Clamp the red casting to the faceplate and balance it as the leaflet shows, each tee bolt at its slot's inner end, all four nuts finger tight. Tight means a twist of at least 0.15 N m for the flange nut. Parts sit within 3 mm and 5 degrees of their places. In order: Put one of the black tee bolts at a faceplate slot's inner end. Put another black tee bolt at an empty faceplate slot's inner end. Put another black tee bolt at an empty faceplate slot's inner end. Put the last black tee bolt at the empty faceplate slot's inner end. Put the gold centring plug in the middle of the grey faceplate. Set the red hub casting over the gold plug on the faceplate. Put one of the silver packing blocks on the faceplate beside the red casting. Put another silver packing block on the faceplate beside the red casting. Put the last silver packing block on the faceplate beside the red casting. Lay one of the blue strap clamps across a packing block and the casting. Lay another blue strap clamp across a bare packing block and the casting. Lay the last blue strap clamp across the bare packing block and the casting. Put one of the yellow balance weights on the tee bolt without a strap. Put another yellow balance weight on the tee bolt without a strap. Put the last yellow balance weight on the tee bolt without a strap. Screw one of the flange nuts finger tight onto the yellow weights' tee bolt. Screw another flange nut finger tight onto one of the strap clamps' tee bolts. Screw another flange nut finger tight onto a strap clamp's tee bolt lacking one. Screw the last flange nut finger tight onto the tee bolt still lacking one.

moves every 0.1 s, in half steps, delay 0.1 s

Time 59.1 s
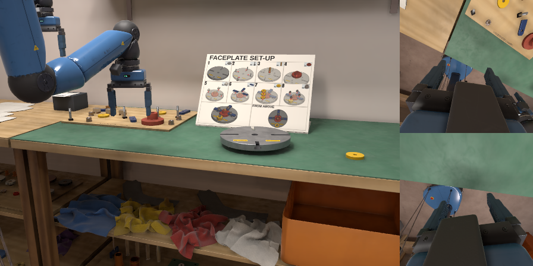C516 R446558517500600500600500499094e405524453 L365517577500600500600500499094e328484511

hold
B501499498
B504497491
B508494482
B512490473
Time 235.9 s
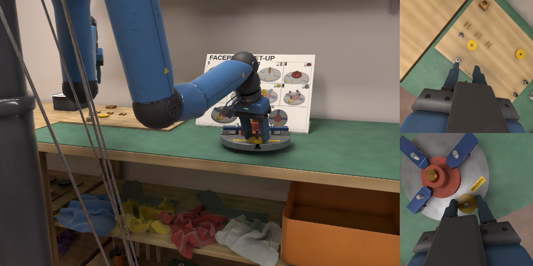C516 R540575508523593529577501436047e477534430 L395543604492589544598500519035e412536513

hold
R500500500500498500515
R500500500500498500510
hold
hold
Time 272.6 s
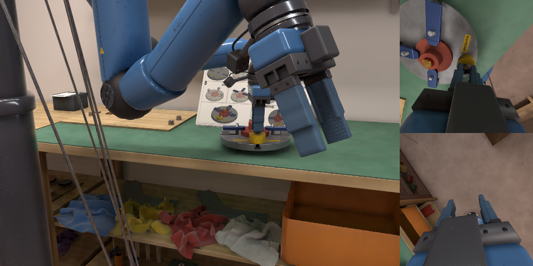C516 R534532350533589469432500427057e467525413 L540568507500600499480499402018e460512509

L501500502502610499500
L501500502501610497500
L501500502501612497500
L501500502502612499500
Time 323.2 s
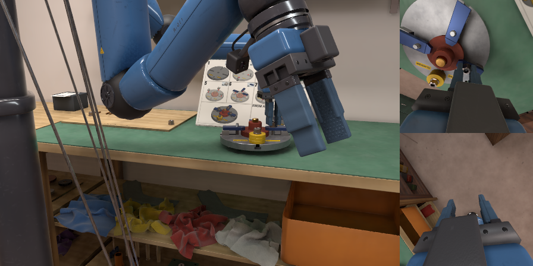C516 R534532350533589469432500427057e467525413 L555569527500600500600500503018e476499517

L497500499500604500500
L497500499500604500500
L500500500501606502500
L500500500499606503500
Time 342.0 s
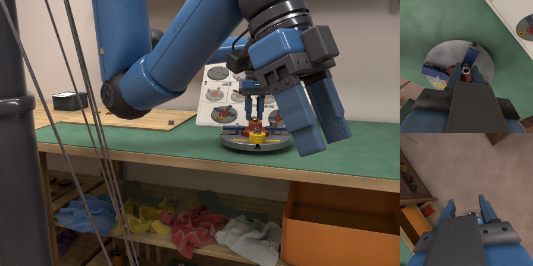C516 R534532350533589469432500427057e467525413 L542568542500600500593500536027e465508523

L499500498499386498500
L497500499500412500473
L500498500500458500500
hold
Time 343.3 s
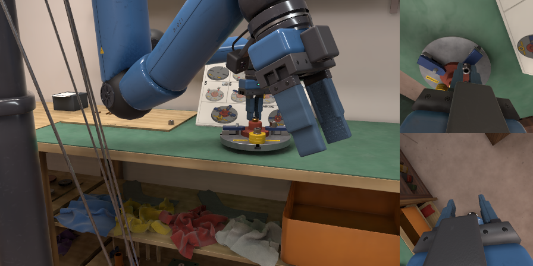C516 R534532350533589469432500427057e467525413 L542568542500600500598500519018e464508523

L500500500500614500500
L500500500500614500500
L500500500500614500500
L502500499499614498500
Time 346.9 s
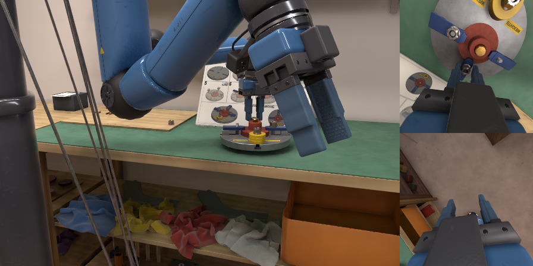C516 R534532350533589469432500427057e467525413 L542568542500600500411500455027e464508523

L500500500500386500500
L500500500500386500500
L500500500500386500500
L500498500500386500500
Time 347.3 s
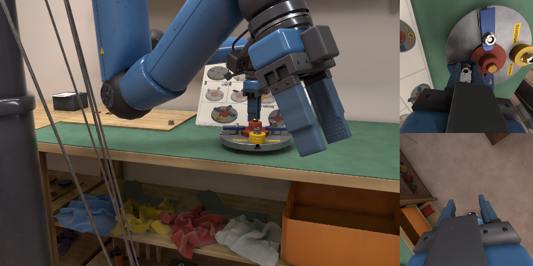C516 R534532350533589469432500427057e467525413 L542568542500600500476500403027e464508523

L500498500500386500500
L500500500500386500500
L500500500500386500500
L500500500500386500500
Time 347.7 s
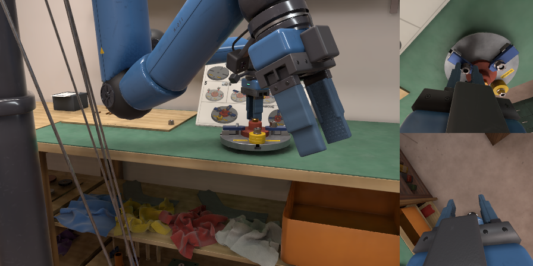C516 R534532350533589469432500427057e467525413 L542568542500600500560500420027e464508522

L498498501500388500500
L497498499500386500500
L500500500500386500500
L500500500500386500500
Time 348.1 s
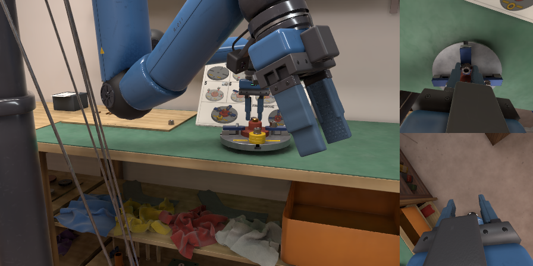C516 R534532350533589469432500427057e467525413 L542568542500600500600500494027e464508522

L500500500500386500500
L500500500500388500500
L500500500500394500473
L500500500500434500500
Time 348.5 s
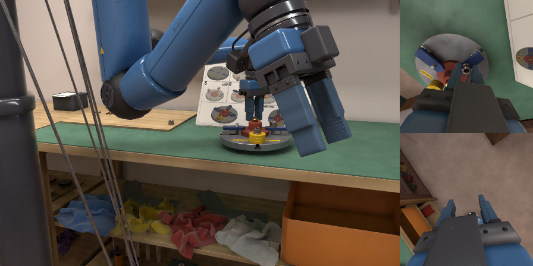C516 R534532350533589469432500427057e467525413 L542568542500600500570500572027e464508523

hold
hold
hold
hold
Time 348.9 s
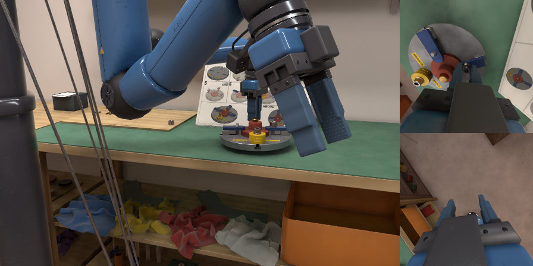C516 R534532350533589469432500427057e467525413 L542568542500600500555500584018e465508523

L498498501500508500500
L498498501500548500500
L500500500500590500500
L500500500500610500500
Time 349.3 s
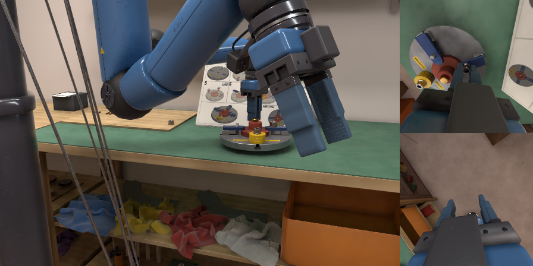C516 R534532350533589469432500427057e467525413 L542568542500600500574500567018e464508523

L500498500499614498500
L500498500499614498500
L500500500500614500500
L500500500500614500500
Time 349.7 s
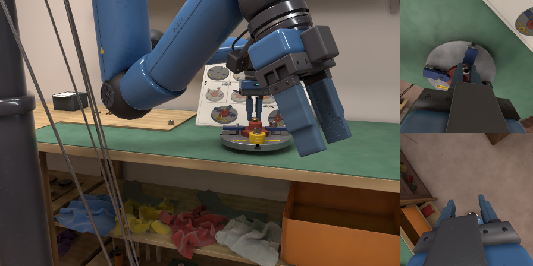C516 R534532350533589469432500427057e467525413 L542569542500600500599500487018e464508523

L500498500500614500500
L500498500500614500500
L501500497500614500500
L501500497500614500500
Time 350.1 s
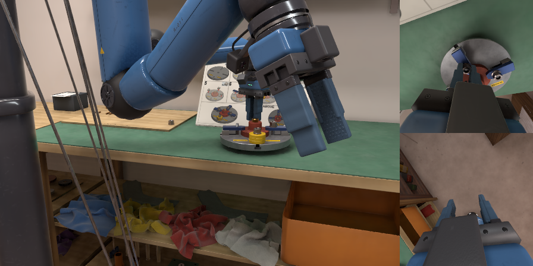C516 R534532350533589469432500427057e467525413 L542569542500600500554500416018e464508523

L499498498499614498500
L499498498497614499500
L501500497498614501500
L501500497500614500500
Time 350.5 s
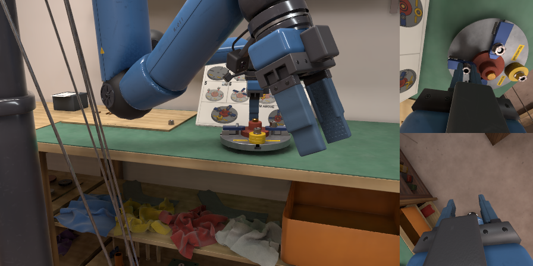C516 R534532350533589469432500427057e467525413 L542569542500600500470500405018e464508523

L499500498500614500500
L499500498498614501500
L499500498498614501500
L499500498500614500500
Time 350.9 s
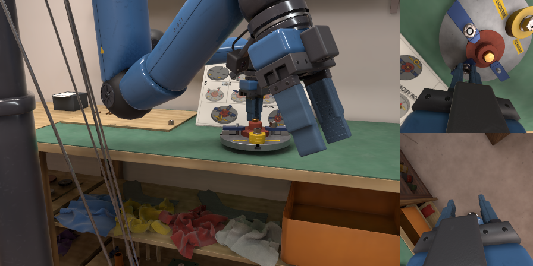C516 R534532350533589469432500427057e467525413 L542569542500600500407500462018e464508523

L499498496500614500500
L499500498498614501500
L499500498498614501500
L499500498498612501500
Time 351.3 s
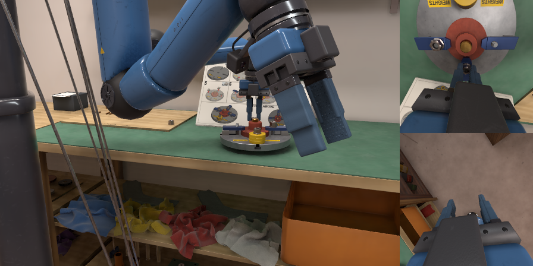C516 R534532350533589469432500427057e467525413 L542569542500600500412500547018e464508523

L499500498500606500500
L497500499500566500500
L497500499498522501500
hold
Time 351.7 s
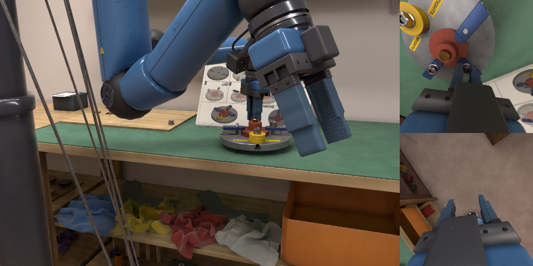C516 R534532350533589469432500427057e467525413 L542569542500600501455500589018e464508522

hold
L499500498500500500515
L499500498500500500509
hold
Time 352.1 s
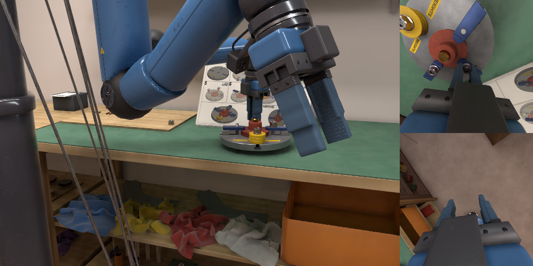C516 R534532350533589469432500427057e467525413 L542569542500600500455500589023e464508522

hold
hold
hold
L498498501500492500500
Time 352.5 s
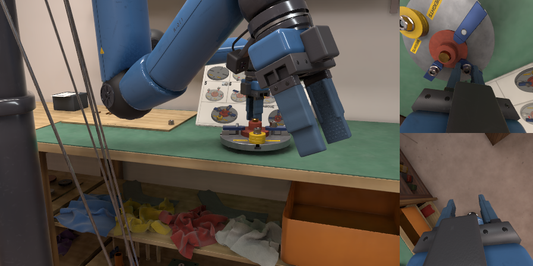C516 R534532350533589469432500427057e467525413 L542569542500600500455500589027e464508522

L498498501500450500500
L500500500500408500500
L500500500500390500500
L500498500500386500500
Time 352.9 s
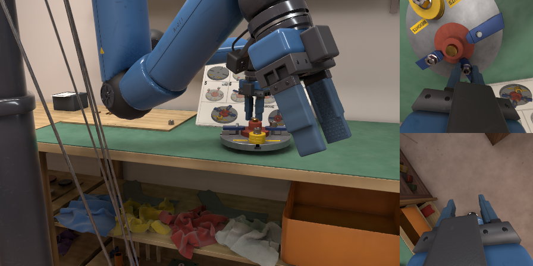C516 R534532350533589469432500427057e467525413 L542569542500600500413500550027e464508522

L500500500500386500500
L500500500500386500500
L500498500500386500500
L500498500500388500500
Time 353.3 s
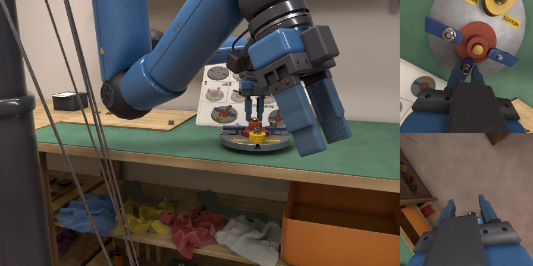C516 R534532350533589469432500427057e467525413 L542569542500600500406500465027e464508522

L500500500500386500500
L500500500500386500500
L500500500500386500500
L500500500500386500500
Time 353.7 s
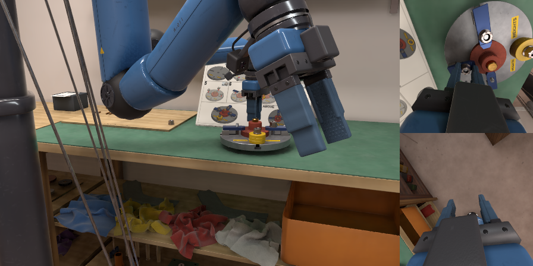C516 R534532350533589469432500427057e467525413 L542569542500600500466500406027e464508522

L500500500500386500500
L500498500500388500500
L498498501500388500500
L498500501500386500500
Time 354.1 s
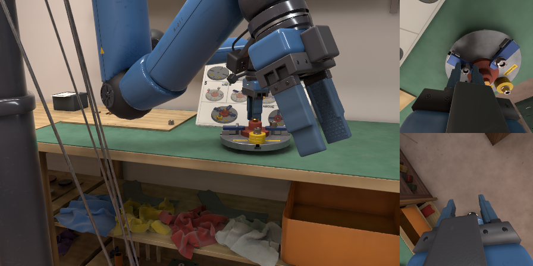C516 R534532350533589469432500427057e467525413 L542569542500600500550500413027e464508522

L500500500500386500500
L500498500500386500500
L500500500500386500500
L500500500499386498500
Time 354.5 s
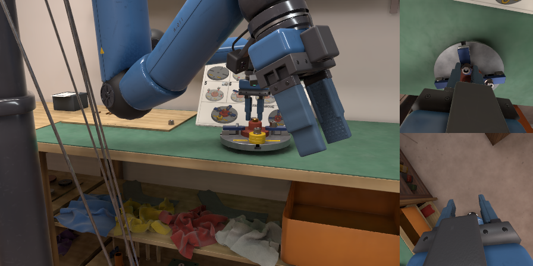C516 R534532350533589469432500427057e467525413 L542569542500600500599500483027e464508522

L500500500499386498500
L497500499500386500500
L500498500500386500500
L500498500500394500473
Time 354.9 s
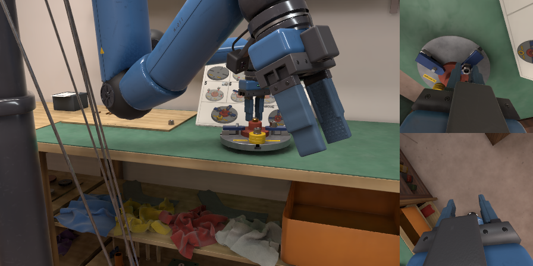C516 R534532350533589469432500427057e467525413 L542569542500600500576500564027e464508522

L500500500500434500500
hold
L500500500500498500500
hold
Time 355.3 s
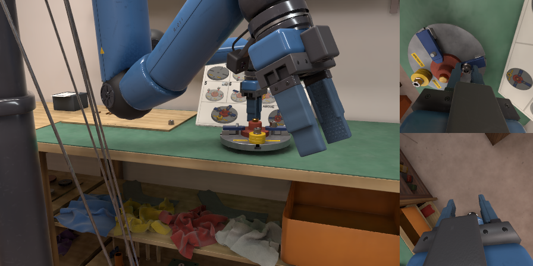C516 R534532350533589469432500427057e467525413 L542569542500600500555500584019e464508522

hold
L500498500500508500500
L500498500500544500500
L500498500500584500500
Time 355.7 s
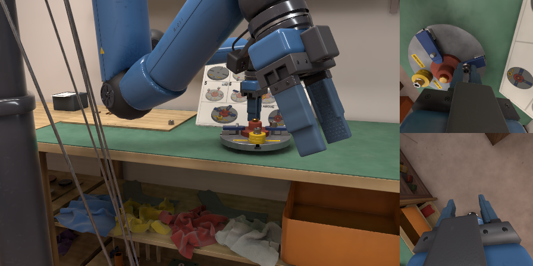C516 R534532350533589469432500427057e467525413 L542569542500600500566500575018e464508522

L500498500500602500500
L500498500500604500500
L500498500500606500500
L500498500500606500500
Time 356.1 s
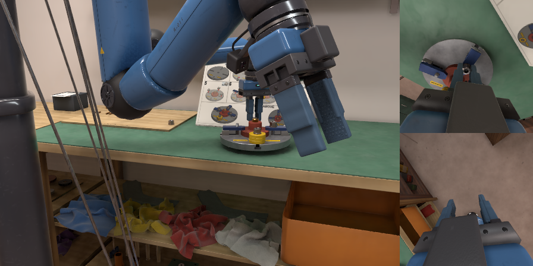C516 R534532350533589469432500427057e467525413 L542569542500600500600500505018e464508522

L500498500500604500500
L499498498500604500500
L499498498499606498500
L499498498497606499500
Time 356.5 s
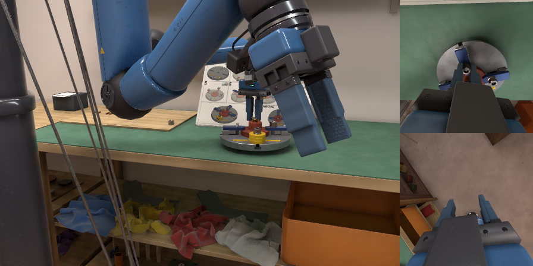C516 R534532350533589469432500427057e467525413 L542569542500600500573500432018e464508522

L499498498498606501500
L499498498500606500500
L499498498500604500500
L499498498500606500500
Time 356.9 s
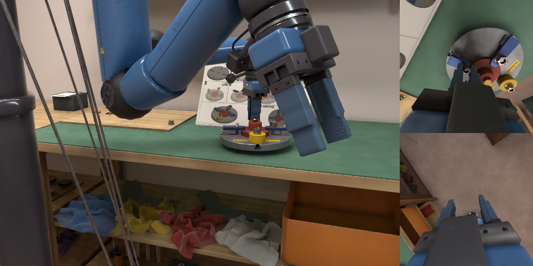C516 R534532350533589469432500427057e467525413 L542569542500600500502500400018e464508523

L499498498500608500500
L499498498500608500500
L499498498500608500500
L499498498500608500500
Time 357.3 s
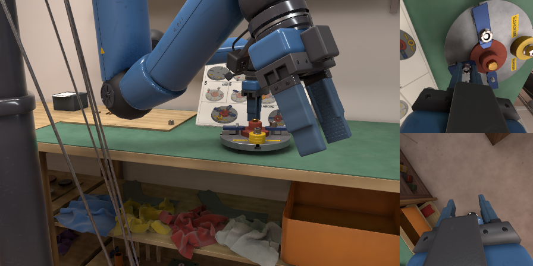C516 R534532350533589469432500427057e467525413 L542569542500600500429500429021e464508523

L499500498500606500500
L499500498500598500500
L498500501500562500500
hold
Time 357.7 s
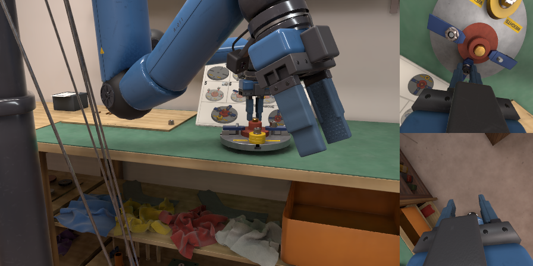C516 R534532350533589469432500427057e467525413 L542569542500600500401500488020e464508522

hold
hold
L500500500500502500514
L500500500500502500508
hold
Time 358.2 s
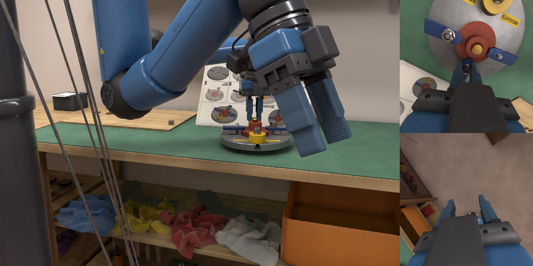C516 R534532350533589469432500427057e467525413 L542569542500600500401500489027e464508523

hold
hold
hold
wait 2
L498482501
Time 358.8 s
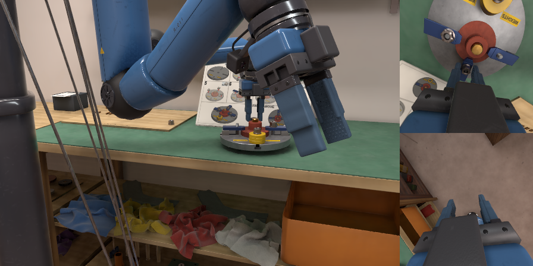C516 R534532350533589469432500427057e467525413 L542569542500600500401500490028e464508523

L496464501500496500505
L483454511500480500500
L466456523500462500500
L449474534500444500500
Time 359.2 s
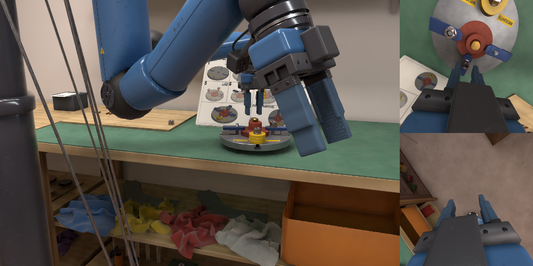C516 R534532350533589469432500427057e467525413 L539561543501600500402501479031e461510523

L437496542499428503500
L427508550499418503500
L423510552500414500500
L423512552500414500500
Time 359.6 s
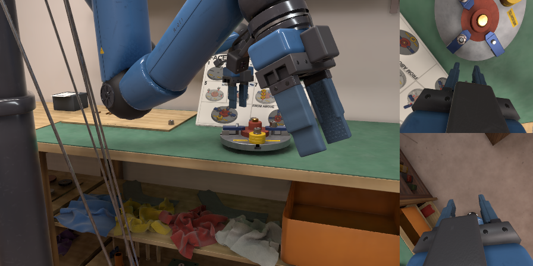C516 R534532350533589469432500427057e467525413 L525560553500600500428500430033e450516525

L423514552501412502500
L423514552501412502500
L423516552500412500500
L423518552500412500500
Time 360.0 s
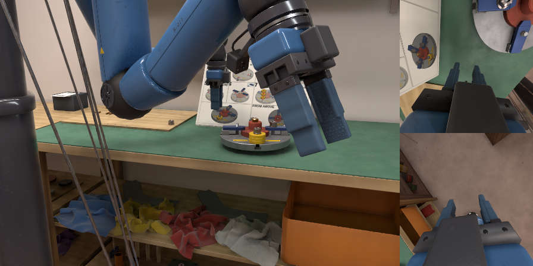C516 R534532350533589469432500427057e467525413 L508563565500600500488500401033e438520526

L423520552501412502500
L423522552501412502500
L425522551500414500500
L425524551500414500500
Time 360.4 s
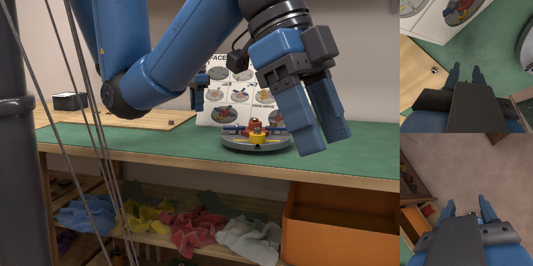C516 R534532350533589469432500427057e467525413 L491567577500600500553500415033e430522525

L425524551501414502500
L432522546501424502500
L444520538500436500500
L458514526500452500500
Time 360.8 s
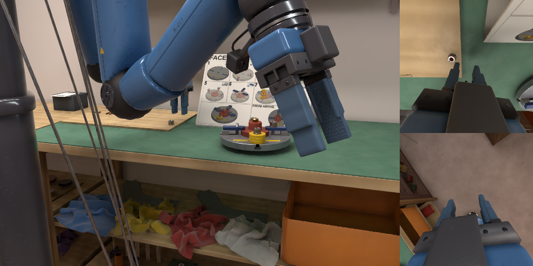C516 R534532350533589469432500427057e467525413 L475573587500600500592500461033e425523526

L473508519501468502500
L486504509501484502500
hold
hold
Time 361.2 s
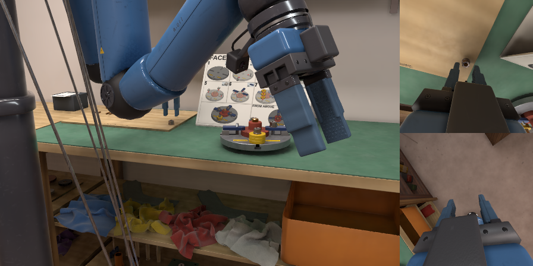C516 R534532350533589469432500427057e467525413 L470574591500600500598500482033e424523526

hold
L500506500
L500514500
L500522500500498500500
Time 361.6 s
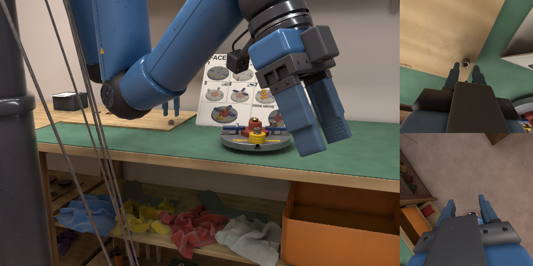C516 R534532350533589469432500427057e467525413 L470575591500600500598500481033e424523526

L500528500
L500524500
L500516500
hold
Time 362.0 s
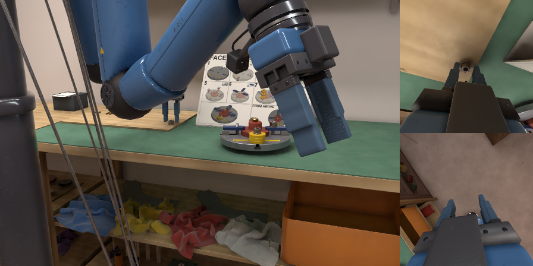C516 R534532350533589469432500427057e467525413 L470581591500600500598500482033e424523526

L500502500
L500500500502500499467
hold
hold
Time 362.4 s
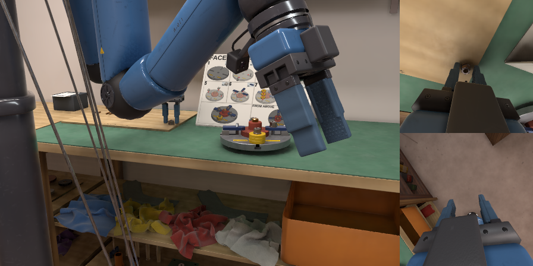C516 R534532350533589469432500427057e467525413 L470582591500600500598500482033e424523525

hold
hold
hold
hold
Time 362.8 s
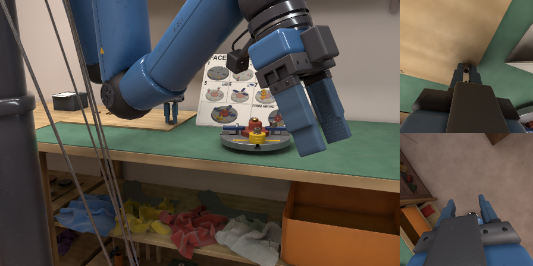C516 R534532350533589469432500427057e467525413 L470581591500600500598500482018e424523525

hold
L502484499
L507470495500496500500
L520462478500482500500
L536460459498468501500
L551464443498458501500
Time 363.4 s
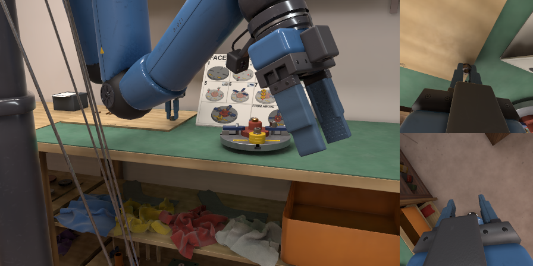C516 R534532350533589469432500427057e467525413 L473575587500600500600500492018e424523524

L562470432500448500500
L572474422500440500500
L578476416499434498500
L583476412499432498500
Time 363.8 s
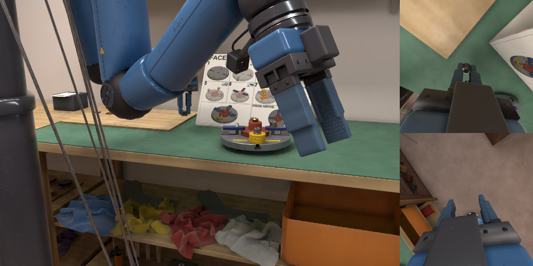C516 R534532350533589469432500427057e467525413 L488568572499600501594500533018e428523521

L584478409497432499500
L582482410497432499500
L582486410500430500500
L583488412500430500500
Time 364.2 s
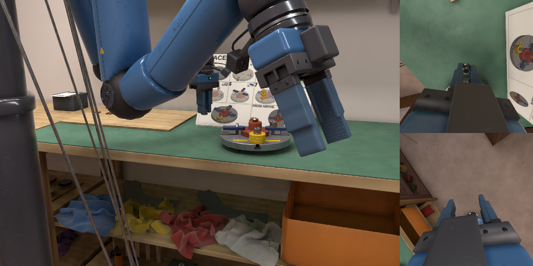C516 R534532350533589469432500427057e467525413 L506564552499600500565500576018e436521519

L581490413499432498500
L570494425499442498500
L556496439497454499500
L538496458497468499500
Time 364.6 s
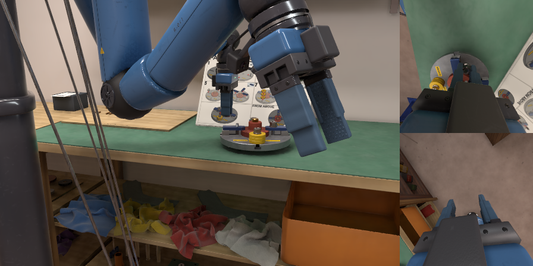C516 R534532350533589469432500427057e467525413 L522562534499600500524500597018e447518517

L523498476500480500500
L513498489500490500500
L504498494500496500500
L501500497499498498500
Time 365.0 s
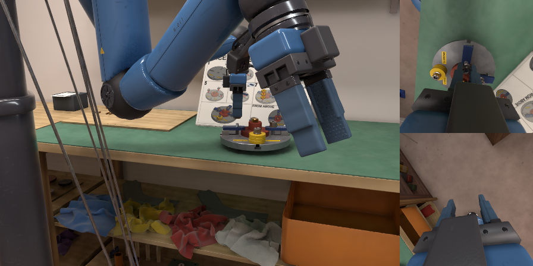C516 R534532350533589469432500427057e467525413 L527562529499600500510500599018e450517516

L500500500
L498500501500500500500
hold
L500500500
